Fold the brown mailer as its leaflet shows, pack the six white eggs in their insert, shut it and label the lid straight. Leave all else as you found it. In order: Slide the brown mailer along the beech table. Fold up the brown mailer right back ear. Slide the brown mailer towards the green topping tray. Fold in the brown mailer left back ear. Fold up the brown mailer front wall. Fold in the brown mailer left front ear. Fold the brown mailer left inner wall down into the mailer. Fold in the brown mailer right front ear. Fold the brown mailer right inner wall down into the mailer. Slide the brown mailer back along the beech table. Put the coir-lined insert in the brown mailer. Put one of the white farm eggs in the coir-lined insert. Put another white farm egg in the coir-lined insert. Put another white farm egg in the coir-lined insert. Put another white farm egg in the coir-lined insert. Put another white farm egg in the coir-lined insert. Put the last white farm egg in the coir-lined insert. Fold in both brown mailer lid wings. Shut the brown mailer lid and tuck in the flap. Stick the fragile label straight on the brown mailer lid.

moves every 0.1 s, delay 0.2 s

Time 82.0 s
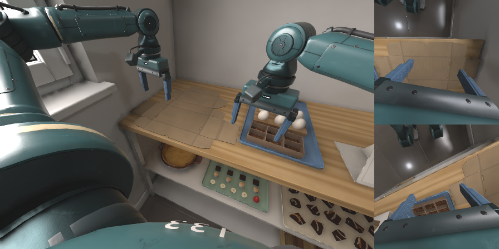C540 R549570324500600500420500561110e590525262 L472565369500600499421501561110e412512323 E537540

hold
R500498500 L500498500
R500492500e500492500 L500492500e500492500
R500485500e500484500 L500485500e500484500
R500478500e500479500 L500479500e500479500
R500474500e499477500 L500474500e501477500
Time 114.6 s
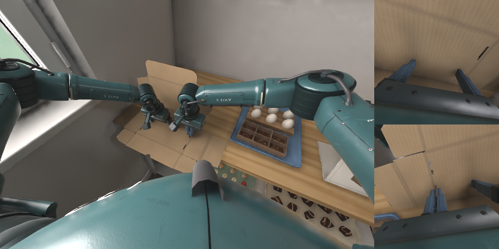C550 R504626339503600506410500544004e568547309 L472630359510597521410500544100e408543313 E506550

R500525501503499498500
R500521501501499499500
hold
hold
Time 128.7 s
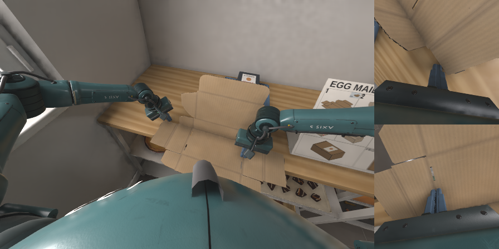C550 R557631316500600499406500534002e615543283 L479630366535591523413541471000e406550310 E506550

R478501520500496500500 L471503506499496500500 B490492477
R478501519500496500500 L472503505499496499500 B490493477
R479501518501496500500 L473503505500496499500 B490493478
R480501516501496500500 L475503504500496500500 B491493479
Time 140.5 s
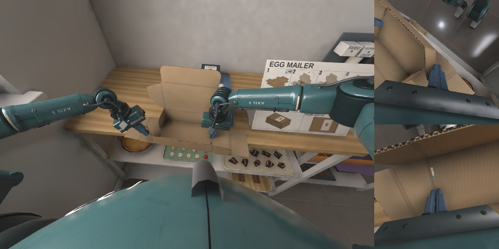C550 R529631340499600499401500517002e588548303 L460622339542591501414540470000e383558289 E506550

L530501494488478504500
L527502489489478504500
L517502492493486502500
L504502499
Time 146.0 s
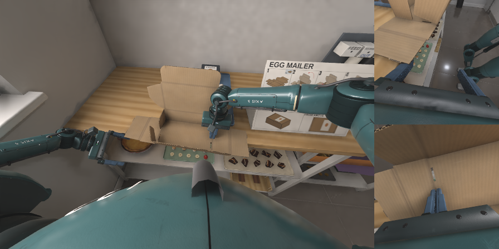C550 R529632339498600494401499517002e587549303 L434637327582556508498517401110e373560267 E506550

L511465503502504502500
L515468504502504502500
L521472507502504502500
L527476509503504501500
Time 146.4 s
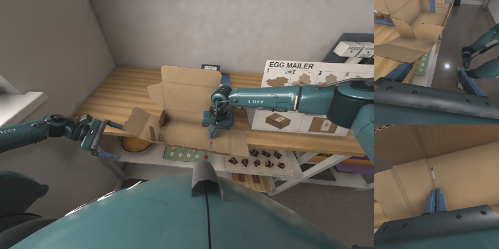C550 R529631339497600494401499517002e587549303 L438621327581559506493519402110e370552264 E506550

L532483510504503499500
L536489511504502497500
L538495511504501497500
L538500511504500497500
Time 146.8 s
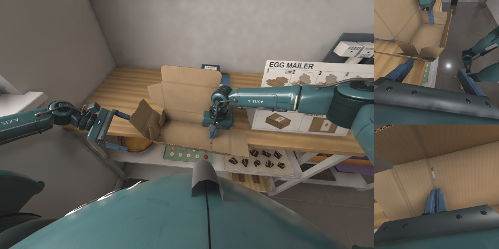C550 R529631339498600493401499517002e587549303 L450611330581559505488525404110e370551266 E506550

L536504511505498497500
L533506510505496498492e508508515
L526507508504496499500e507507512
L518505507504497500486e505506508
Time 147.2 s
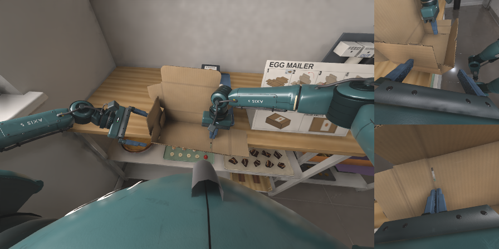C550 R529631339498600493401499517002e587549303 L466611334583555511491532406110e374557272 E506550

L513506506503498501500
L512505507502498502485
L510504508502498504500
L509504507501498505500
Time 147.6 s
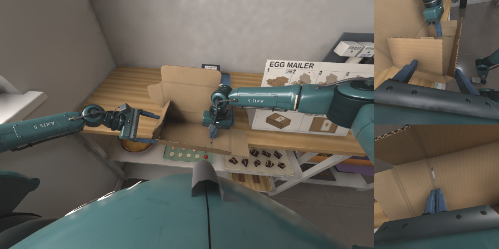C550 R529631339498600493401499517002e587548303 L473612336582554518496537407087e376559276 E506550

L508504506
L507503504500501501500
hold
hold
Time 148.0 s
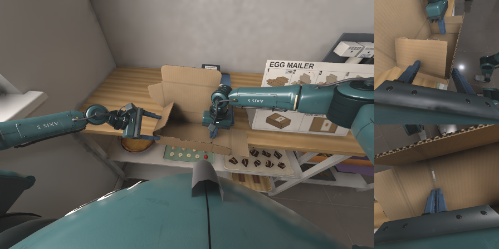C550 R530631340498600493401499517002e587549303 L474612338579558522497539408079e377558278 E506550

L512505503498499508497
L516506502497497517495
L518507502497497520500
L515509502496496521500
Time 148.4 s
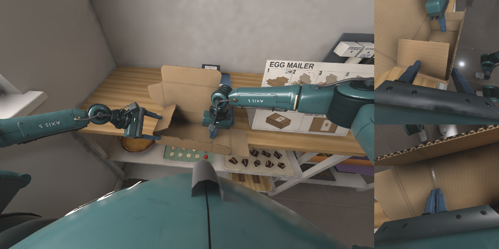C550 R530631340498600493401499517002e587549303 L475612338573565523496538408074e378557280 E506550

L511510502494496520500
L508512502492496520497
L505514503492497521500
L503515503492498521500
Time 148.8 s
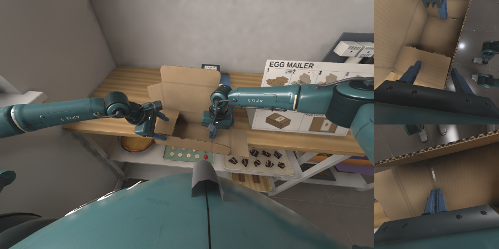C550 R529631340499600493401500517002e587548303 L480614338549584522490531405071e385556292 E506550

L500515503492499520500
L498517503492499520500
L494519504492500519500
L491518504493501517500
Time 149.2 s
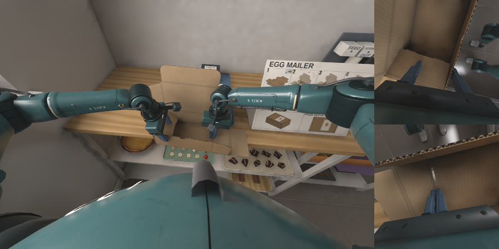C550 R529631340499600493401500517002e586548303 L482619338521597514485518403071e398556304 E506550

L491512504496501511500
hold
hold
hold
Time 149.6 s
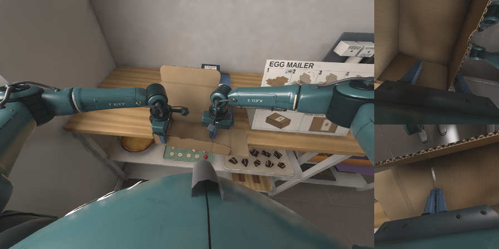C550 R529631339499600493401500517002e586548303 L479624338502600507481507402071e407556311 E506550

L491504504501511502512
L485504506503523503525e488492495
L482504507504528503500
L483504507504528503514
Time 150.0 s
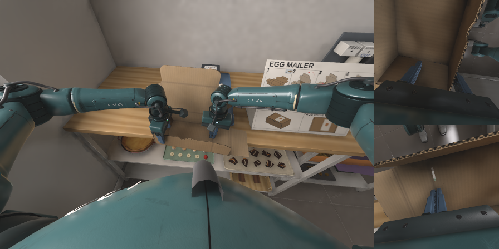C550 R529631339499600493401500517002e586548303 L477624339501600509470509405075e407556310 E506550

L486503511506528503500
L490503516509529504491
L493503520511529505500
L495502522512529506490
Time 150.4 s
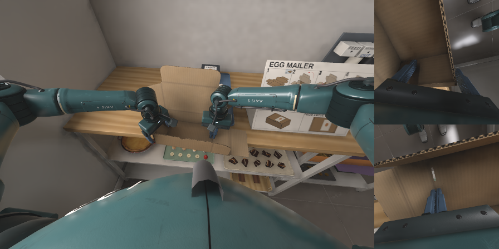C550 R529631339499600493401500517002e586549303 L471625342503598517433515428090e401553307 E506550

L497501522513528507500
L499501522514527508487
L502500521515527510500
L504499519515527511485e502492503
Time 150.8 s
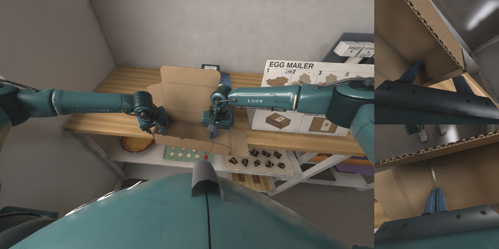C550 R529631339499600493401500517002e586549303 L470625349506594534407518467071e399552306 E506550

L505498518514526511500e503494503
L505498518514524511489e502497502
L506501511509515507500
L508502505504505502490
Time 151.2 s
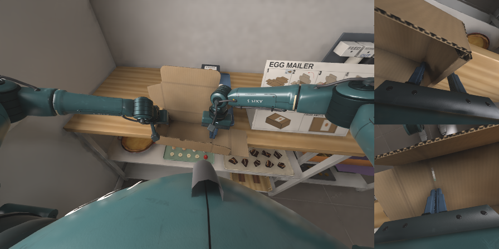C550 R529631339499600493401500517002e586549303 L472624356509585551401505509048e400550307 E506550

L508503502
L505503502501500500488
L499504502
L495504503500499500490
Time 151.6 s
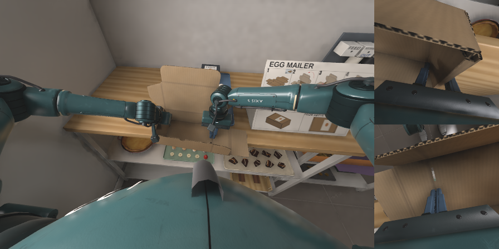C550 R529631339499600493401500517002e586548303 L475624358511582556402501519030e401550308 E506550

L493503503499499501490
L492503503499499502490
L493503503499499502490
L493503503499498503491
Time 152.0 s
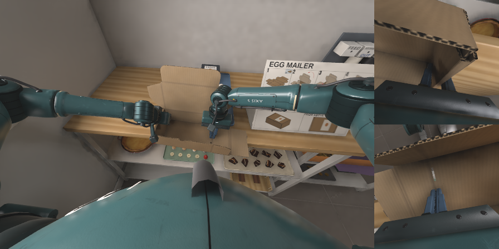C550 R529631340498600493401500517002e586549303 L474623358513581557402502520019e400550307 E506550

L492504503500498503492
L492504504500499502494
L492504504499499502495
hold
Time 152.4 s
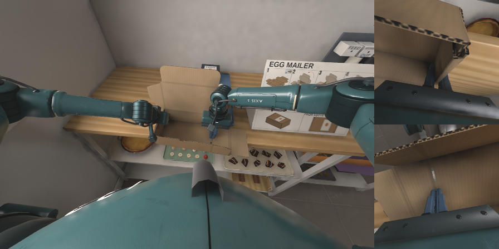C550 R529631339499600493401500517002e586548303 L473623358512581557402501519009e399550307 E506550

hold
L495507503499499501507
L498509502
L498515502
L498520502
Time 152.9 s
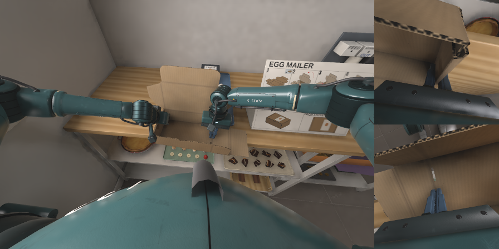C550 R529631340499600493401500517002e586549303 L473623358512581557402500520009e399550307 E506550

L498525502
R501521495 L498528502
L498524501
L498518501499498500507
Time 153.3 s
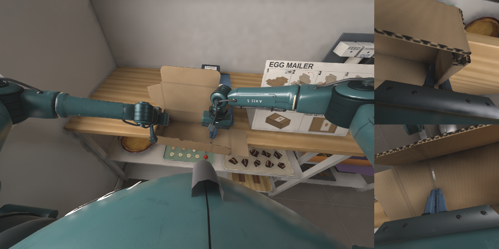C550 R529631340499600493401500517002e586549304 L473625359512581558402500520009e400551308 E506550

hold
hold
hold
hold
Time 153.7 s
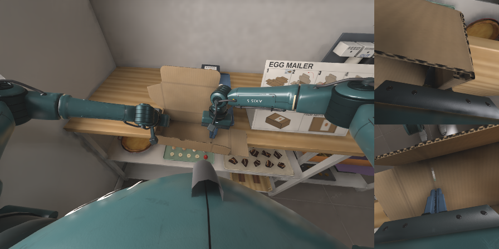C550 R529631340499600493401500517002e586549304 L473627359512581557402500519010e401552308 E506550

L498517501499499501500
hold
hold
R502512495497500499500 L498513502499499500490
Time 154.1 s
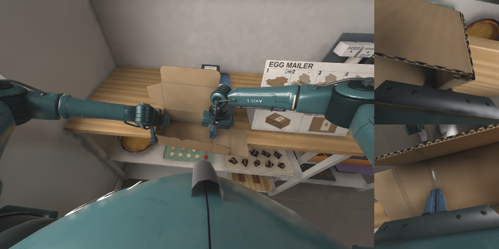C550 R529631340499600493401500517002e586549304 L473627359511582557402500519009e401552308 E506550

R503505494500501498500 L498510502
R503503494501501498500
R503503496501500498524 L497509502
hold
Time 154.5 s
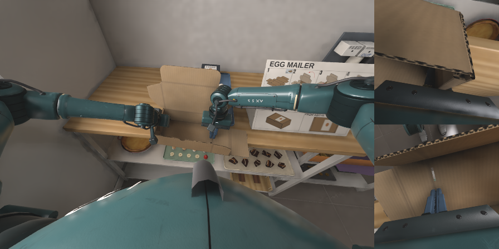C550 R529631338499600493402500518002e587548302 L473627358512582556402500520009e400551307 E506550

hold
hold
hold
hold
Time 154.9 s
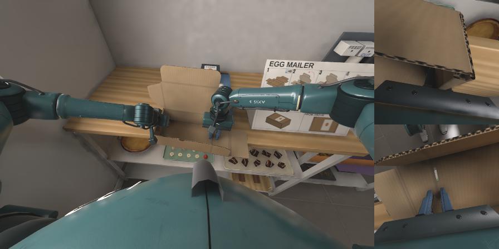C550 R530631337500600494402501519023e587548302 L473627358512582556402500521009e400551307 E506550

R498502500500499500534
R498492499501499500500
R500482497
R502475498502500499500
